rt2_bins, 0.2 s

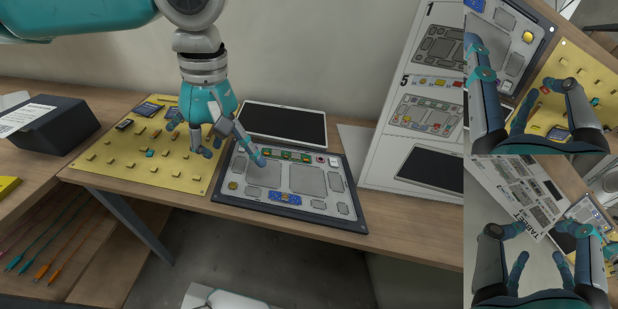R 442 -182 382, 10 -26 -96, 1 97 -26, 60, tips 0 -37 123, 36 0 123, 0 36 123, -36 0 123. L 371 103 41, 0 0 -100, -97 26 0, 13, tips 0 13 123, 93 0 112, 0 -13 123, -96 0 108. Base. Head 13 46. Camera 156 18 259, 68 16 -72, 22 -97 0

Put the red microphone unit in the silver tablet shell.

0 128 128 128 128 128 128 134 128 128 128 128 128 128 128 128 128 128 128 128 141 141 123 128 128 111 230 128 128 128 128 128 128 128 128 128 128 128 128 128 128 128 128 128
